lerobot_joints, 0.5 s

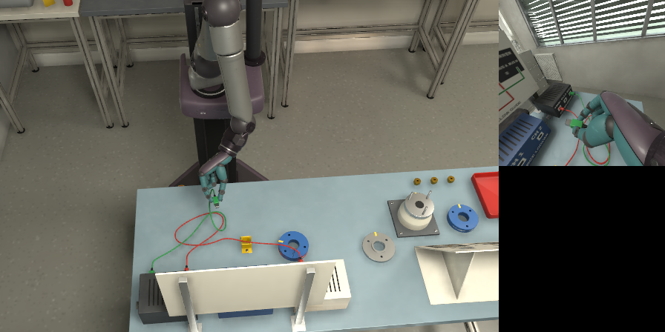R joints -16 27 4 134 74 -50 37, 486 -2 189, 71 8 -70, 10 -100 -1, 3, tips 17 34 124, 16 58 126, 7 45 63, -10 43 55, -22 42 51. Torso joints 779. Base. Camera 1313 33 1471, -59 5 -81, 7 100 1
{"j1.pos": -16.3, "j2.pos": 27.2, "j3.pos": 3.9, "j4.pos": 133.8, "j5.pos": 74.1, "j6.pos": -49.6, "j7.pos": 37.0, "grip.pos": 3, "thumb_x.pos": 16.9, "thumb_y.pos": 33.7, "thumb_z.pos": 124.4, "index_x.pos": 16.3, "index_y.pos": 58.3, "index_z.pos": 125.7, "middle_x.pos": 6.8, "middle_y.pos": 45.3, "middle_z.pos": 62.5, "ring_x.pos": -10.1, "ring_y.pos": 43.3, "ring_z.pos": 55.5, "little_x.pos": -22.2, "little_y.pos": 42.2, "little_z.pos": 50.8, "t1.pos": 779.4, "forward.pos": 0.0, "left.pos": 0.0, "turn_left.pos": 0.0}

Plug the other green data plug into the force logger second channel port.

{"j1.pos": -21.3, "j2.pos": 55.0, "j3.pos": 5.2, "j4.pos": 101.2, "j5.pos": 100.7, "j6.pos": -61.7, "j7.pos": 33.8, "grip.pos": 0, "thumb_x.pos": 17.9, "thumb_y.pos": 46.6, "thumb_z.pos": 120.4, "index_x.pos": 17.6, "index_y.pos": 45.4, "index_z.pos": 121.7, "middle_x.pos": 6.8, "middle_y.pos": 44.5, "middle_z.pos": 63.3, "ring_x.pos": -10.3, "ring_y.pos": 43.5, "ring_z.pos": 55.3, "little_x.pos": -21.8, "little_y.pos": 42.3, "little_z.pos": 50.9, "t1.pos": 780.3, "forward.pos": 0.0, "left.pos": 0.0, "turn_left.pos": 0.0}
